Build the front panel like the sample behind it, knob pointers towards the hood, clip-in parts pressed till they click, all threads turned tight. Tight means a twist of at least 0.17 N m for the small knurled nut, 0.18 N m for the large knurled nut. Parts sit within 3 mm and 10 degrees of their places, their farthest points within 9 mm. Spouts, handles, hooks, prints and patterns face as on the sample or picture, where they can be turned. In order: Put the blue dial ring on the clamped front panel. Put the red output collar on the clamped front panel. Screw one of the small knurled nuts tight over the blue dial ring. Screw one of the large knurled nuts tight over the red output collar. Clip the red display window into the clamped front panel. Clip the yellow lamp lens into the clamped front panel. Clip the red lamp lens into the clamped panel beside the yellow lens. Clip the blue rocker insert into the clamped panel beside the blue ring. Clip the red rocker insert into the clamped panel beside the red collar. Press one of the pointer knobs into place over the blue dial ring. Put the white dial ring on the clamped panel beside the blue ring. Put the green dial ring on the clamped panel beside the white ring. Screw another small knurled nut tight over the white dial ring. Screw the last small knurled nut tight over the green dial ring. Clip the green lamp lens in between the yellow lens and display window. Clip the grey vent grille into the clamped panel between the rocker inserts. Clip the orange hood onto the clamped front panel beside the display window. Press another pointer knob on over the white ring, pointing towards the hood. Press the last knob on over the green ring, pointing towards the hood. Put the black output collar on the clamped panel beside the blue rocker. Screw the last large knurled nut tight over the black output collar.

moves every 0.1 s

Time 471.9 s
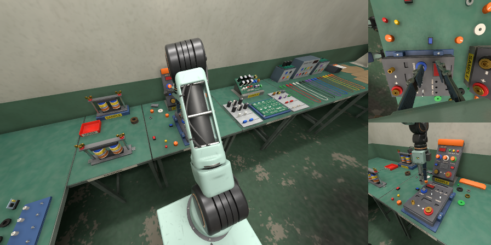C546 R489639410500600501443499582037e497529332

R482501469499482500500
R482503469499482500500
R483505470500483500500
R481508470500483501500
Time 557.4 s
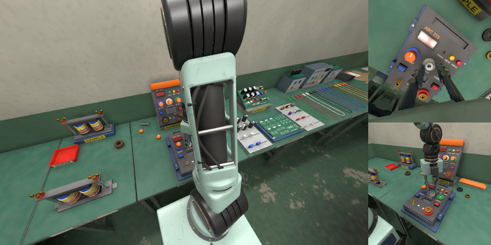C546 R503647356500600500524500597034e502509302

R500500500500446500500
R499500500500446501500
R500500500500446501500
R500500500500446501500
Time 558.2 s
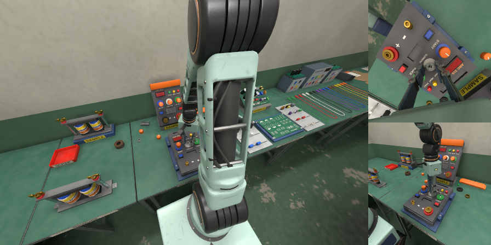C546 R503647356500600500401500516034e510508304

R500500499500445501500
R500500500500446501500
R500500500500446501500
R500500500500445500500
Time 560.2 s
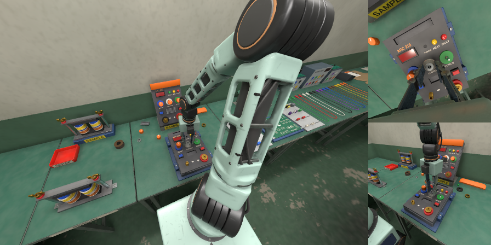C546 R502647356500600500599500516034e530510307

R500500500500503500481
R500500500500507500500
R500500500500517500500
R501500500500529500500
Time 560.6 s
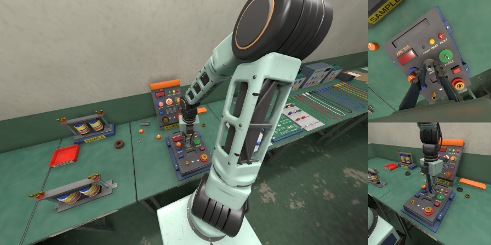C546 R502647356500600500600500502023e529510307

R500500500500541500500
R500500500500551499500
R500500500499553499500
R501500500499554499500
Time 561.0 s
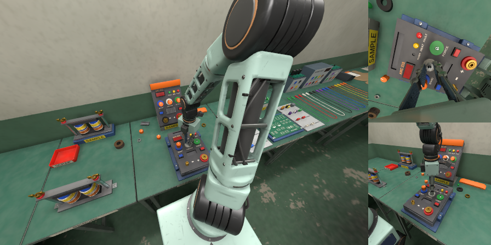C546 R503647356500600500577500436023e524509306

R501500500500555499500
R501500500500555499500
R500500500499554499500
R501500500499554499500
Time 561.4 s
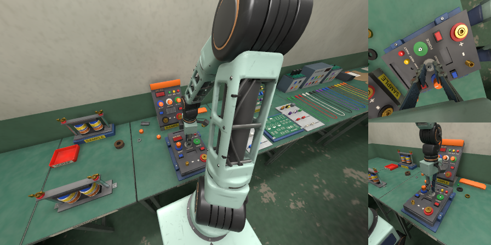C546 R502647356499600500504500400023e519508305

R501500500499555499500
R501500500499554499500
R501500500499554499500
R501501500499554499500
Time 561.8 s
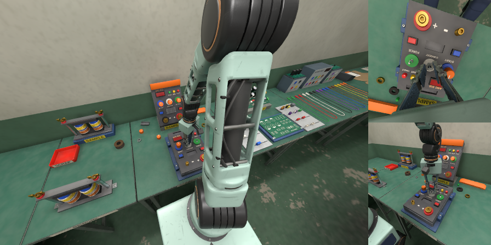C546 R502647356499600500437500423023e515508304

R501501500499554499500
R501501500500555499500
R501501500500555499500
R501501500500554499500
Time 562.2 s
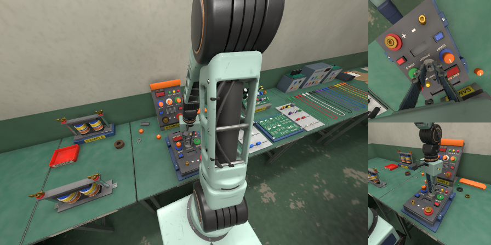C546 R502647356499600500400499504023e511508304

R501501500500555499500
R502501500499554498500
R502501500499554498500
R502501500500555498500
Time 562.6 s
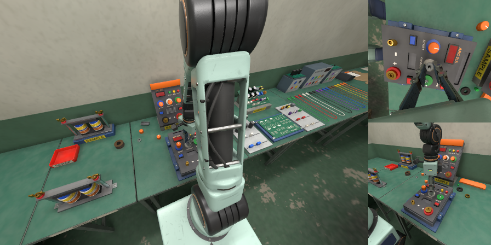C546 R502647356499600500437500577023e506508303

R502501500500554499500
R502501500500554499500
R502501500500555499500
R502501500500555498500
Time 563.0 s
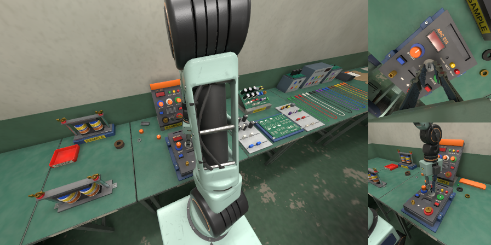C546 R502648356499600500514500599023e502509302

R502500500499555498500
R502500500500555499500
R502500500500554499500
R502500500500553499500
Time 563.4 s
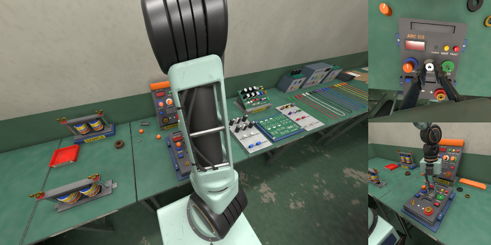C546 R502648356499600500583501556023e496510301

R502500500500546499500
R502500500500535499500e492502500
R502500500500520499500
hold
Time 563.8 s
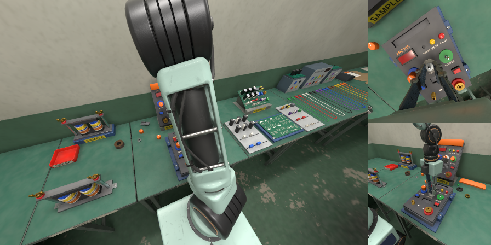C546 R502648356499600500600501507023e493510301

hold
R502500500500498499510
R502500500500493499500
R502500500500482499500
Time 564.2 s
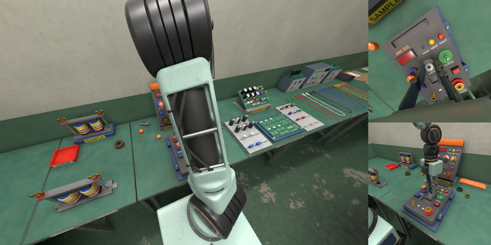C546 R503648356499600500600501510032e493510301

R500501500499470499500
R500501500499458500500
R500500500500450501500
R500499500500446501500
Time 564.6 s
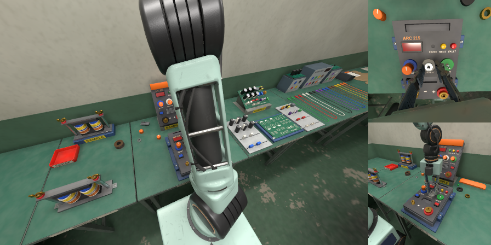C546 R503648356500600500577500564033e497510302

R500500499500445500500
R499500500500445501500
R500500500499445501500
R500500500500447501500
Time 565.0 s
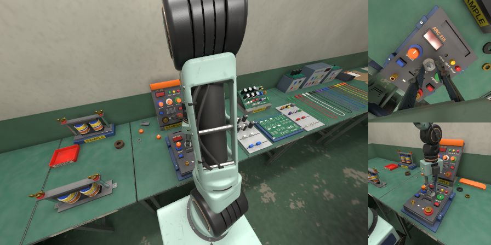C546 R503648356500600500504500600033e502509303

R499500500500445501500
R500500500500446500500
R500500500500446500500
R500500500500446501500
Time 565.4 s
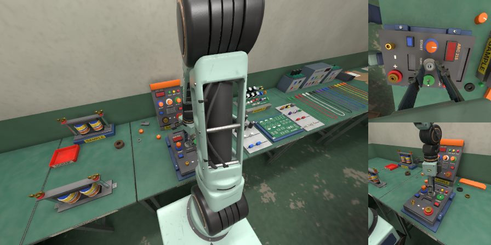C546 R503648356500600500429500571033e507508303

R500500500499445501500
R500500500499446501500
R500500500500446501500
R500500500500446501500
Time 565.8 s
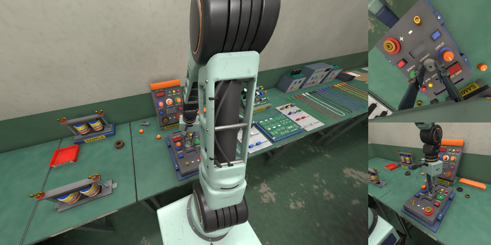C546 R503648356500600500400500495033e511508304

R500500500500446500500
R500500500500446500500
R500500499500446501500
R500500500500446501500
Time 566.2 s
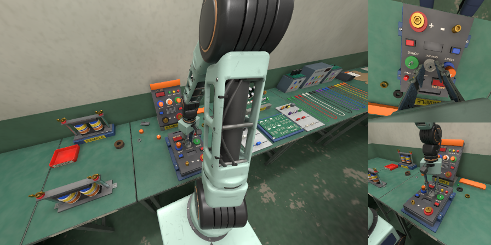C546 R503648356500600500437500422033e515508305

R500500500500446501500
R499500500500446501500
R500500500500446501500
R500500500500445501500
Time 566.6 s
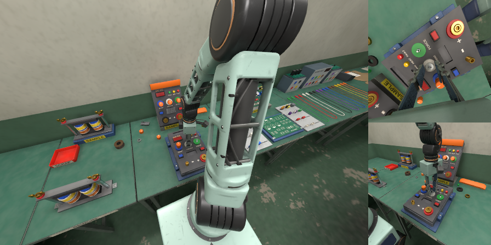C546 R503648356500600500514500401033e520509306

R500500500500445501500
R500500500501446500500
R499500500501446501500
R499500500500445501500
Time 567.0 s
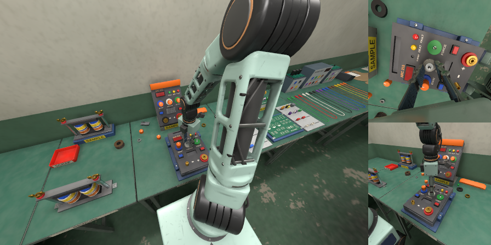C546 R503648356500600500583500444033e525509306

R500500501500447500500
R500500500500456500500
R500500500500465501500
R500500500500481501500
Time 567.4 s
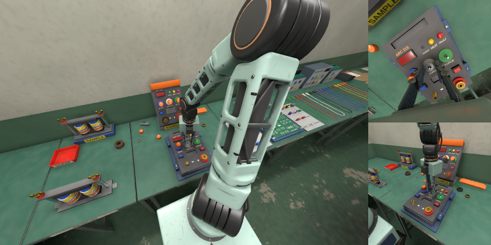C546 R503648356500600500600500504033e530510308

R500500500500493500500
R500500500500499500500
R500500500
R500500500500501500482
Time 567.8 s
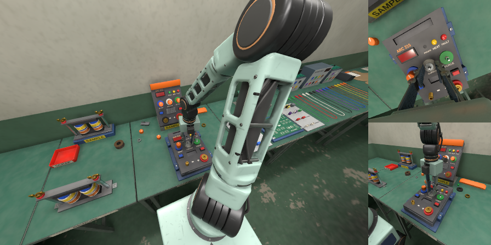C546 R503648356500600500599500516033e530511308

R500500500500503500500
R500500500500506500500
R500500500500517500500
R500500500500530500500
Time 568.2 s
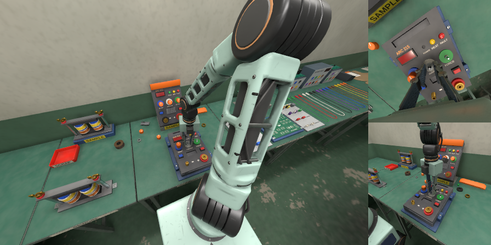C546 R502648356500600500600500503023e529510307

R500500500500542499500
R500500500500549499500
R500500500500553499500
R500500500499554499500
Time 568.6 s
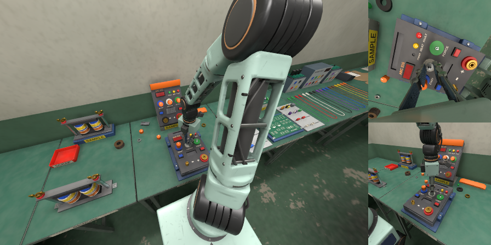C546 R502648356499600500576501436023e524509306

R500500500499554499500
R501500500499555499500
R501500500499555499500
R501500500499554498500
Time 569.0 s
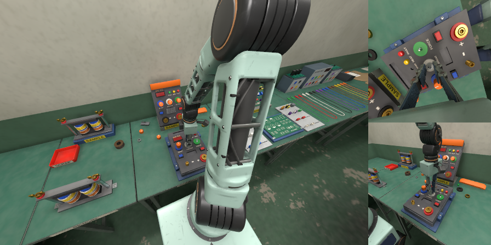C546 R503648356499600500504500400023e519508305

R500500500499554498500
R501500500500554499500
R501500500500555500500
R501500500500554499500
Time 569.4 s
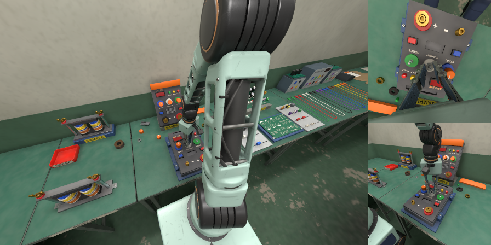C546 R502648356500600500429500429023e515508305

R501500500500555499500
R501500500500554499500
R501501500500554499500
R501501500500554499500
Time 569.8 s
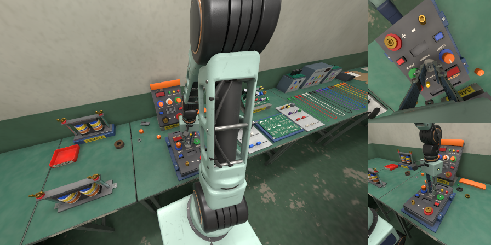C546 R502648356499600500400499505023e510508304

R502501500500555499500
R502501500500554499500
R502501500499554498500
R502501500499554498500
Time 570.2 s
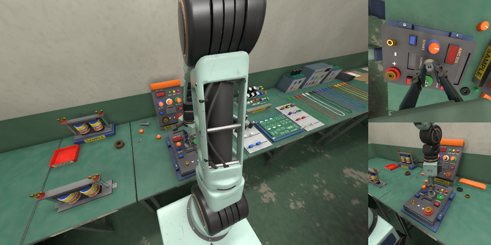C546 R502648356499600500436499577023e506508303

R502501500500555499500
R502500500500554499500
R502500500500555498500
R502500500500554498500e490502499
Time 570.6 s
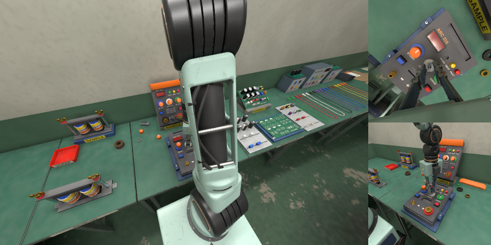C546 R502648356499600500514500599023e501509302

R502500500500555499500
R502500500500554499500
R502500500500555499500
R502500500500554499500
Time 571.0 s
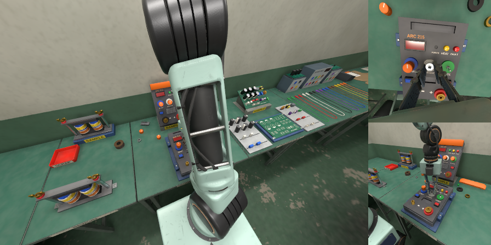C546 R502648356499600500583500556023e496510302

R502500500500546499500
R502500500500535499500
R502500501500521499500
R502500501500508499500
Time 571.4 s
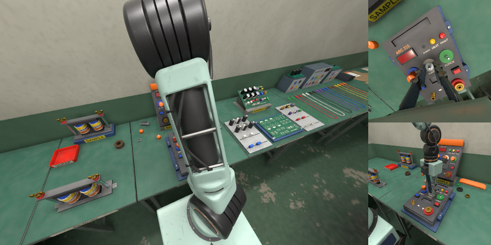C546 R502648356499600500600501508024e492511301

hold
hold
R502500501500505499500
R503500501500510499500e490503499
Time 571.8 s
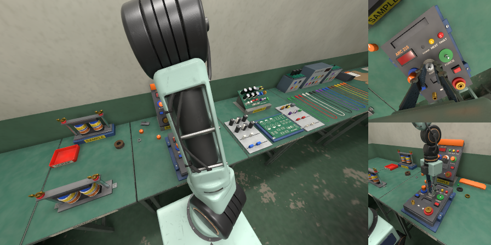C546 R502648356500600500600500503024e491511301

hold
hold
R503500501500501499500
hold
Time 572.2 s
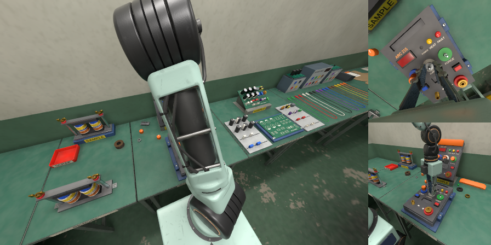C546 R502648356500600500600500496023e489512301

hold
R503500501501499499510
hold
Re494502499
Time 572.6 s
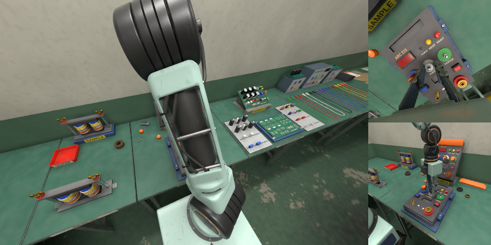C546 R503648356500600500600500496033e489512301

hold
hold
hold
hold
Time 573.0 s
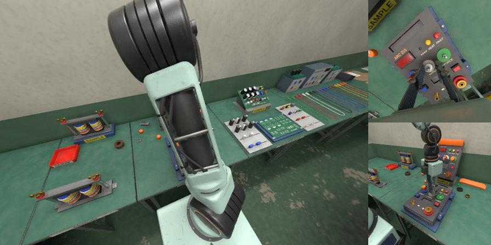C546 R503648356500600500600500497033e488512301

hold
R499500499
hold
hold
hold
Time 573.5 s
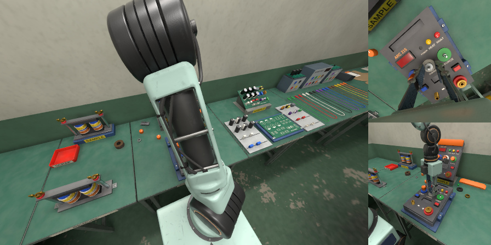C546 R502648356500600500600500497033e487512301

R500500500500484501500
R500500499499467501500
R501500500499456500500
R500500500500449500500
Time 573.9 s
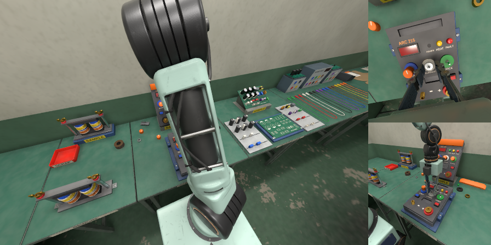C546 R503648356500600500588500547033e491511301

R499500500500447501500
R500500500500445501500
R500500500500445501500
R500500500500447501500
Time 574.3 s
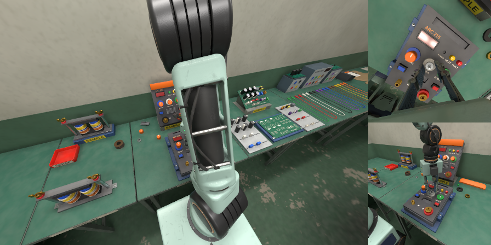C546 R502648356500600500524500597033e498509302

R500500500500446500500
R500500500500446500500
R500500500499446501500
R500500500499447501500
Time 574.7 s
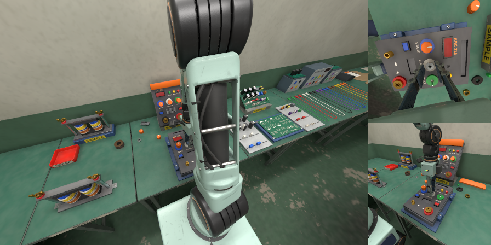C546 R503648356500600500445500584033e503509303

R500500500500452501500
R499499500500461500500
R499492500500477500500
R496485501500490500500
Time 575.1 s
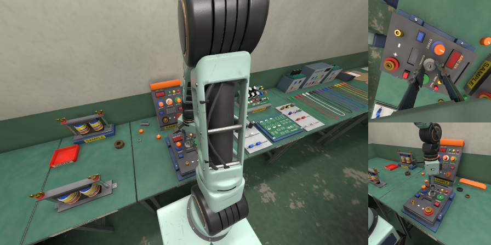C546 R502646356500600500413500549033e507508302

R484480503500490500500
R471479506500485500500
R462485508500483500500
R458493509499482500505
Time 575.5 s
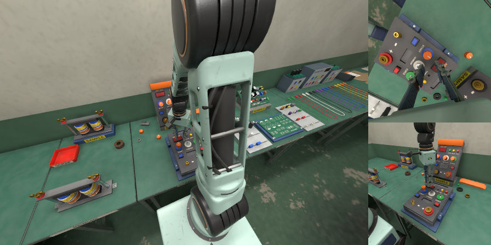C546 R489638359500600500404500528033e505507298

R456499510499482500500
R456501510500482501500
R456503509500482501500
R456504509500482501500
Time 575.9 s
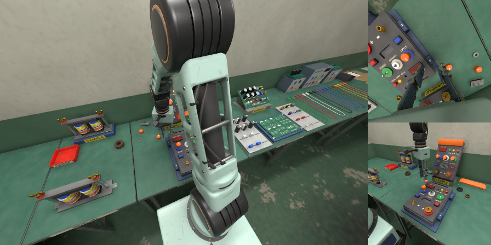C546 R469639363501600500400501500038e498510304

R457506509500482501500
R457507509500482501500
R458508509501482501500
R456509509501482501500
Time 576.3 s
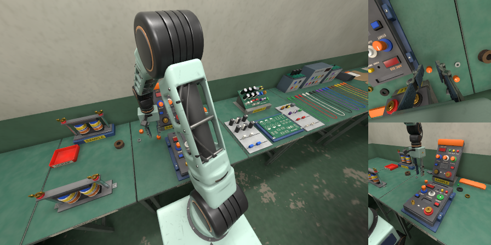C546 R450642367500600500404500472038e490516311

R457510509500482501500
R457512509500482501500
R459514508500482501500
R460515509501482501500
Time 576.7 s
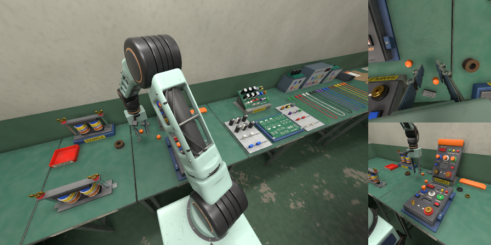C546 R431647371500600499415500447038e481525319

R464518508501484501500
R471519506500486501500
R483517503500491501500
R493513502501495501500
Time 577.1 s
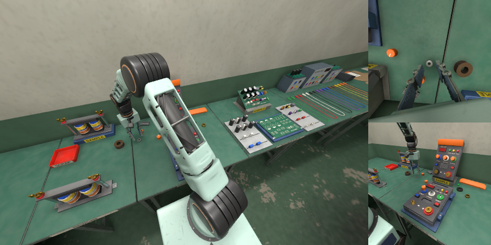C546 R421655373500600499426500432038e473535324

R498506501
R500502500500500500500
hold
hold
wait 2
